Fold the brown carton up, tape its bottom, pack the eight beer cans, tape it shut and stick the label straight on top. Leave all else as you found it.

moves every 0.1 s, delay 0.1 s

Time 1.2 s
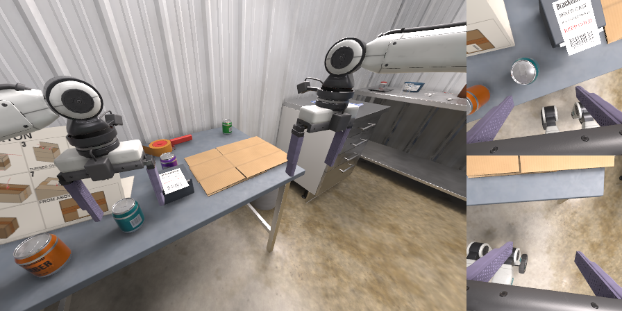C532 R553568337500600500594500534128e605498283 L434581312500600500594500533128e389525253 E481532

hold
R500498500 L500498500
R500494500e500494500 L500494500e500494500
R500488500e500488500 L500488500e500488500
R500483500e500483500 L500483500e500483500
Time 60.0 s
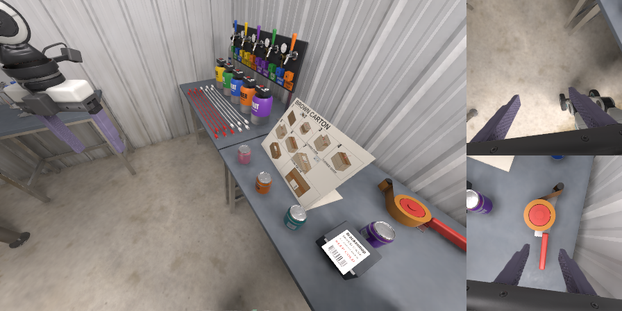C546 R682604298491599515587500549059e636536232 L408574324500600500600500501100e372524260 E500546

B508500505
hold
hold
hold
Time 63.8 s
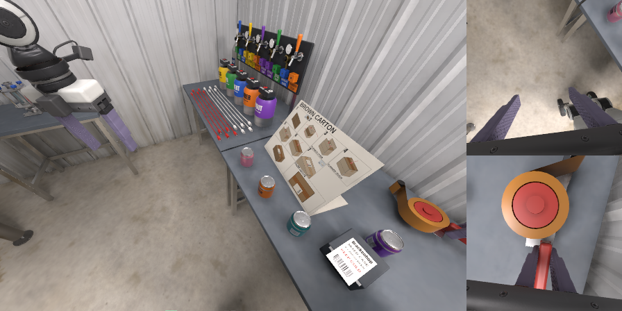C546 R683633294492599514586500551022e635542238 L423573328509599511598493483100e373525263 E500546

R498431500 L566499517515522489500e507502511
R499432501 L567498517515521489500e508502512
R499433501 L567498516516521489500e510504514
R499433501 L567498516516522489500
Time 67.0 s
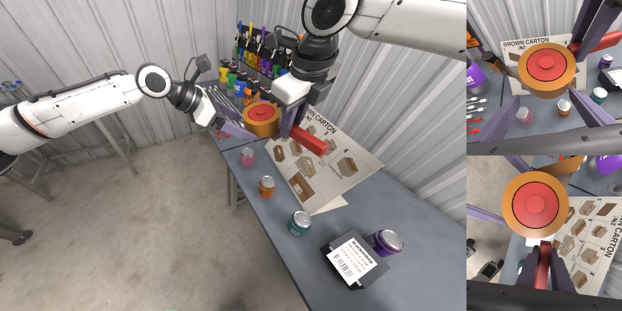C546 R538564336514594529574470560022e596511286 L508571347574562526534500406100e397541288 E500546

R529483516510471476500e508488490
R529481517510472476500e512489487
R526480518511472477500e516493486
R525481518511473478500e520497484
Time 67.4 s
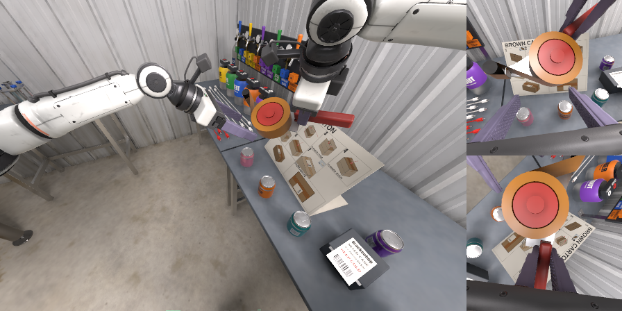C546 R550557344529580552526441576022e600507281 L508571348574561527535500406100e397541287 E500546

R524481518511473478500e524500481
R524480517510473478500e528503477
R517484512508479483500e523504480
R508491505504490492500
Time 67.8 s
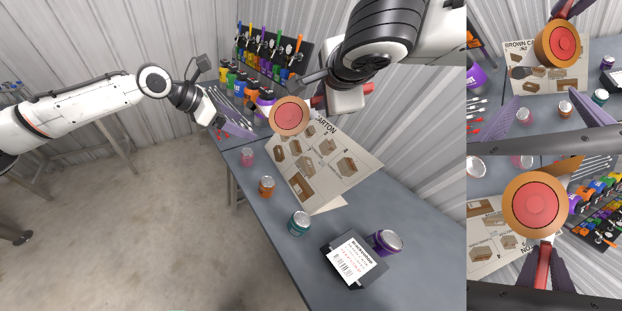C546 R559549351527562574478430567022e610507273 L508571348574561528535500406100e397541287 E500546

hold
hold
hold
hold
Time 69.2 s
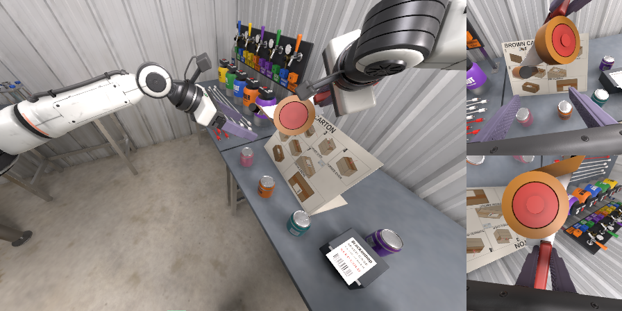C546 R560549351526561574476430567022e611507272 L508571348574561528535500406100e397541287 E500546

B500500482
B500500476
R501499499 L501500499 B500500470
B500500465
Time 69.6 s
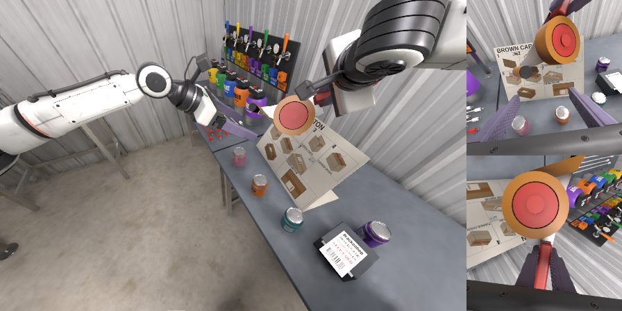C546 R560549351526561574476430567022e611507273 L508571348574561528535500406100e396541286 E500546

B500500461
B500500456
L500500500 B500500451
B500500447
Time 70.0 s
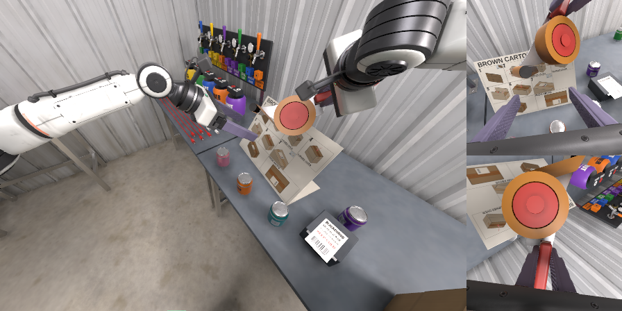C546 R560549351526561574476430567022e610508274 L509571348574561527535500406100e395541285 E500546

L501500500 B500500443
B500500439
R500499499 B500500435
R501499499 B500500431
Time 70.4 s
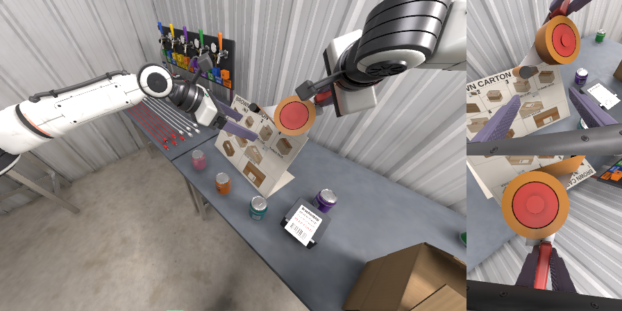C546 R560549351526561574476430567022e612508272 L509571348574561527535500406100e397541288 E500546

B500500428
B500500426
L500499499 B500500423
B500500421
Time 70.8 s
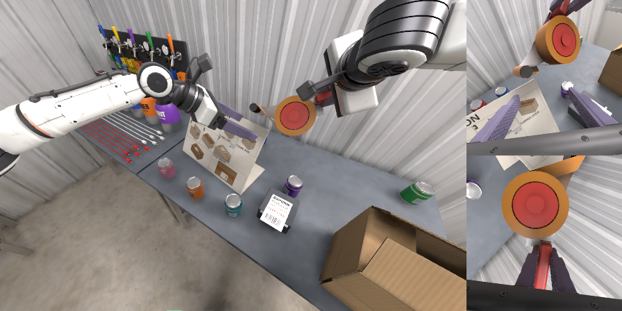C546 R560549351526561575476430567022e612508271 L509571348574561527535500406100e397541288 E500546

B500500419
B500500417
L500500500 B500500416
B500500415
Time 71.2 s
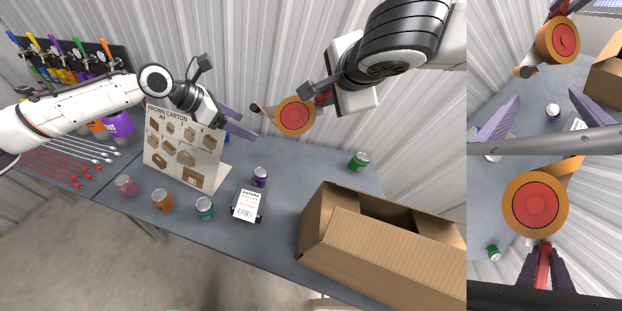C546 R560549351526561575476430567022e612508271 L509571348574561527535500406100e397540288 E500546

B500500414
B500500414
B500500415
B500500415
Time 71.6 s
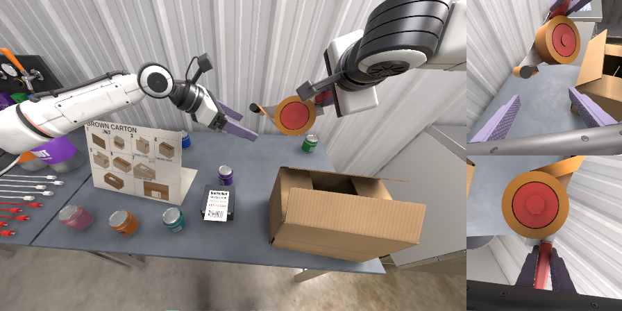C546 R560549351526561575476430567022e612508271 L509571348574561527535500406100e397541288 E500546

B500500416
B500500417
B500500419
B500500421
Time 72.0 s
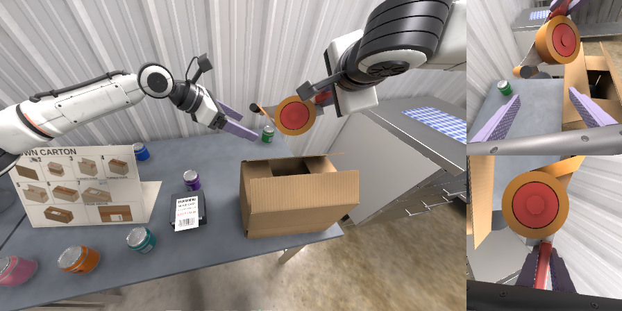C546 R560549351526561575476430567022e612508271 L509571348574561527535500406100e397541288 E500546

B500500423
B500500426
B500500429
B500500431
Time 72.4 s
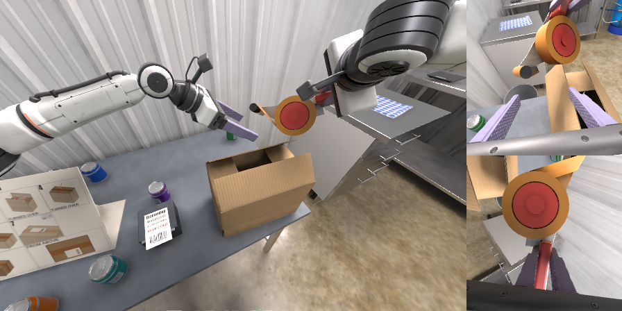C546 R560549351526561575476430567022e612508271 L509571348574561527535500406100e397541288 E500546

B500500435
B500500439
B500500443
B500500447
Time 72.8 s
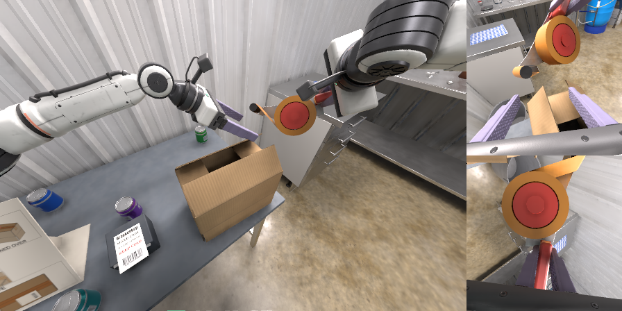C546 R560549351526561575476430567022e612508271 L509571348574561527535500406100e397541288 E500546

R499499500 B500500451
B500500456
L499499500 B500500461
B500500466
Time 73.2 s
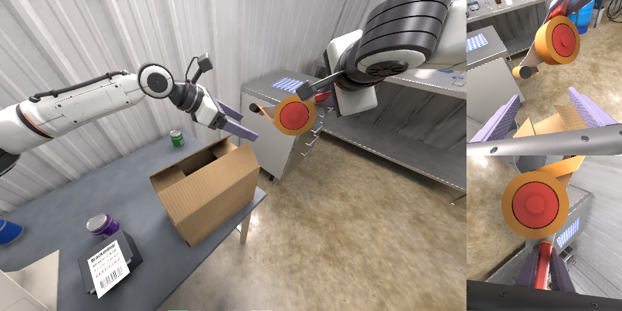C546 R560549351526561575476430567022e612508272 L509571348574561527535500406100e397540288 E500546

B500500471
R499498500 L499500500 B500500476
B500500481
L499500499 B500500487
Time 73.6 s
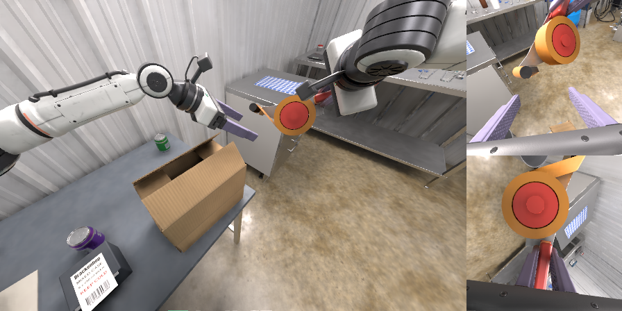C546 R560549351526561574476430567022e612508272 L508571348574561528535500406100e397541288 E500546

R498499500 L499500499 B500500492
B498500497
R499499499 B489500500
B474500500
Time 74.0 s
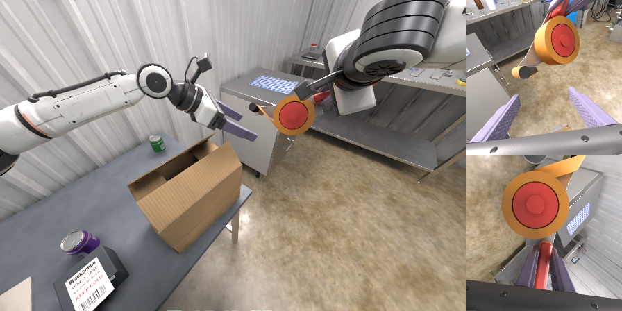C546 R560549351526562574476430567022e611507271 L508571347574561527535500406100e397540287 E500546

B459500500
B449500500
B446500500
B451500499
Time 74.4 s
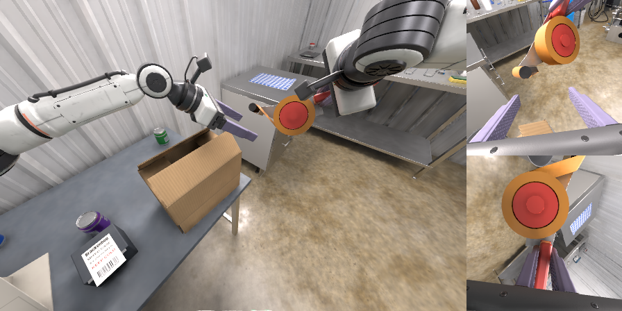C546 R560549351526561575476430567022e611508272 L508571348574561528535500406100e397541288 E500546

B461500500
B476500500
B492500502
B501500510
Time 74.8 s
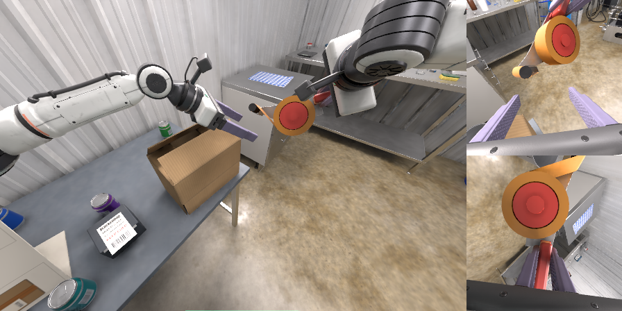C546 R560549351526561575476429566022e612508272 L508570348574561528535500406100e397541288 E500546

B502500525
R498499500 L498500500 B501500541
B500500554
R498498500 B499500563
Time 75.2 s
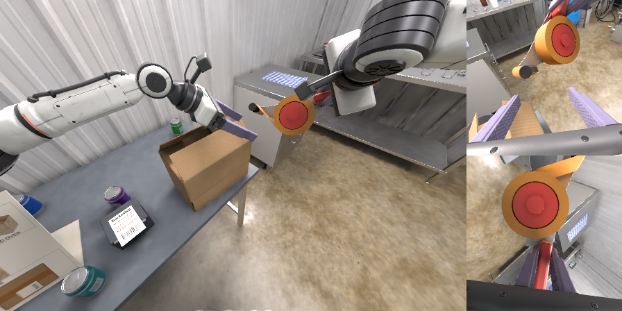C546 R559549351526561574476430567022e611507272 L508571348574561528535500406100e397541288 E500546

R499499501 L499500500 B499500568
R499499499501499500500 B499500569
B500500567
R500499499 B500500560
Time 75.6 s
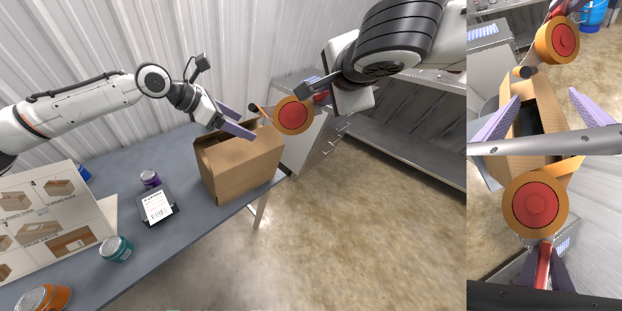C546 R559549351526561575475429566022e611508272 L508571348574561528535500406100e397541287 E500546

L501500500 B500500550
B500500536
B500500521
R502499499 L502500500
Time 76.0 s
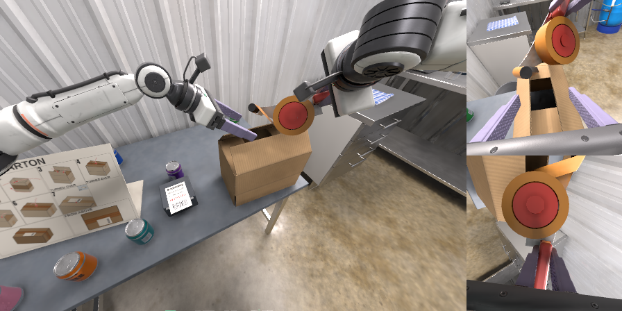C546 R559549351526561575475429566022e611507272 L508571348574561528535500406100e397541288 E500546

hold
hold
L500500499
R499499499500501501500
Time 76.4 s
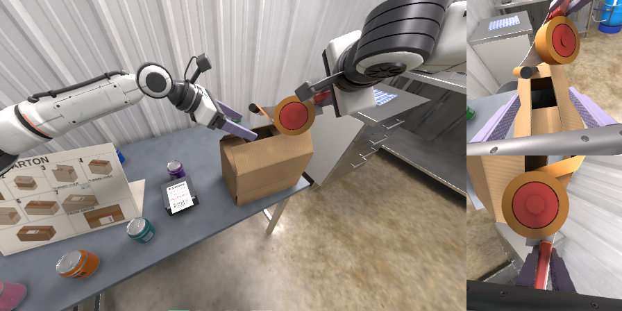C546 R560549351526561575475429566022e612508272 L508571348574561528535500406100e397541287 E500546

hold
hold
R507491517504491491500 L493500499500499500500
R514484534508483482500 L488499498
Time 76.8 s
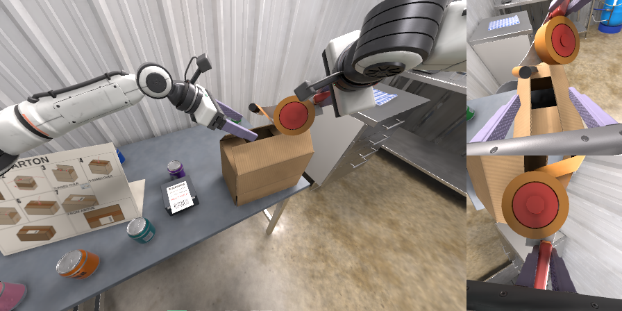C546 R562547356525556579463430561022e612508272 L506571347574561528536500407100e396541287 E500546

R517481540509480479500 L491499498500499500500
R516481540510479478500 L497500499
R516480539510478478500e515509485
R515481539510478478500e514508485
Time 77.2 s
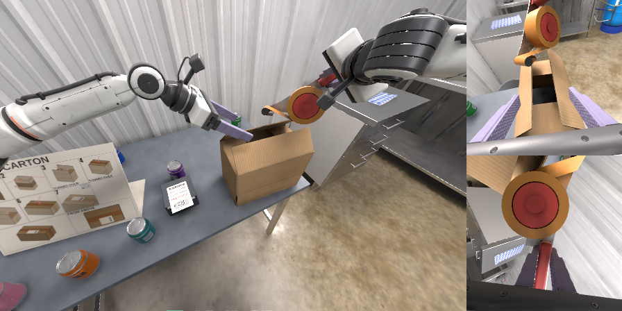C546 R568540371516539591430440539022e618512267 L505571347574561529536500407100e394541286 E500546

R515480538510479478500
R515481538509479478500
R516483538509478478500
R518489535509478480500
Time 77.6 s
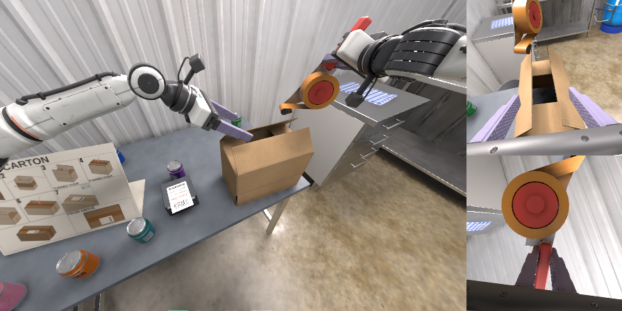C546 R574533388496524597407464505022e622515263 L505571347574561529536500407100e394541286 E500546

R523504526508480487500
R529519515505482495500
R531531503502487503500
R529535494499491509500
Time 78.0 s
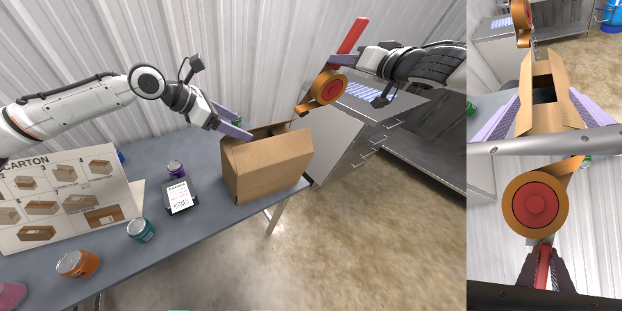C546 R585540396472517595406472478022e624519260 L505571347574561529536500407100e394541286 E500546

R527540489497493511500
R527539489497494512500
R527540490497494512500e505524498
R525537491497495510500e504527501
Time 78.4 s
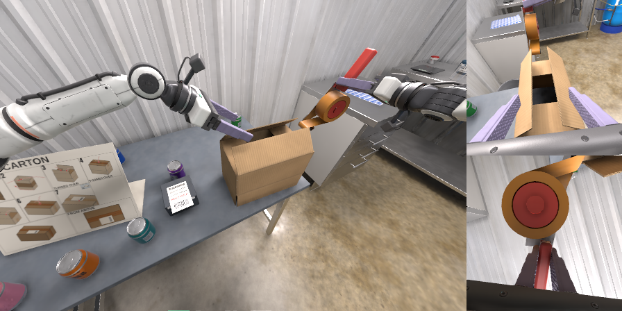C546 R597558392460515590416455470022e627526259 L505571347574561529536500407100e394541286 E500546

R516523493498497506500
R504506497
hold
hold
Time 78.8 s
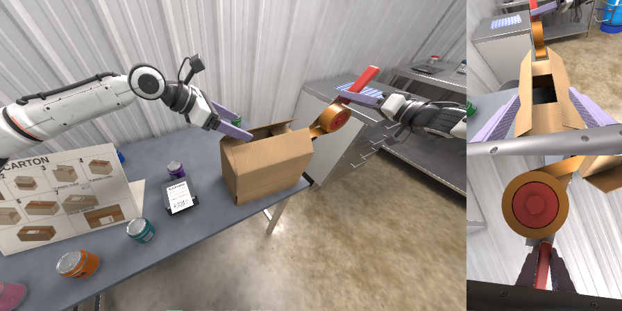C546 R601565390456515589419450469022e627531259 L505571347574561529536500407100e394541286 E500546

R500498500
hold
R500497500
hold
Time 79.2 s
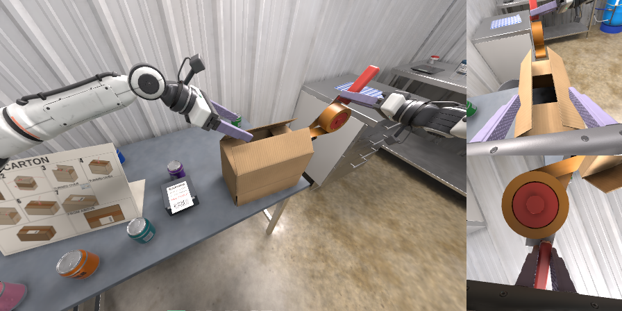C546 R601564390456515589419450469022e627531259 L505571347574561529536500407100e394541286 E500546

R500498501
hold
R499499500500499501500
hold
